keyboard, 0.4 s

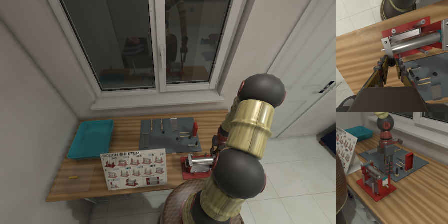R 332 912 437, 0 100 0, -99 0 15, 22. Base. Camera 1090, 0 74 67, 100 0 0

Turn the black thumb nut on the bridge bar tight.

> z15
